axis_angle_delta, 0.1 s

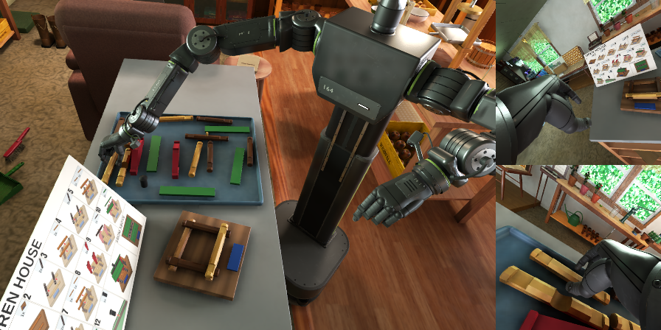R 621 -527 34, 21 2 -98, 64 -76 12, 15, tips 12 20 105, 13 58 105, 5 37 63, -8 34 55, -18 32 50. L 510 220 375, 19 -21 -96, -91 32 -25, 18, tips 13 -18 104, 13 -61 105, 5 -37 62, -8 -34 56, -18 -33 50. Base. Camera 960 242 861, -57 -39 -72, -64 76 11

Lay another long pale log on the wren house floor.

right position: 0.0 0.1 -0.5; rotation: 0.72 0.39 -0.58 0.4; thumb: 0.0 0.0 -0.1; index: 0.0 0.0 0.0; middle: 0.0 0.1 0.0; ring: 0.0 0.0 0.0; little: 0.0 0.0 0.0
left position: 0.0 0.0 0.0; gripper: 1.8; thumb: 0.0 -0.1 0.0; index: -0.1 0.0 0.0; middle: 0.0 0.0 0.0; ring: 0.0 0.0 0.0; little: 0.0 0.0 0.0
base: 0.0 0.0 0.0
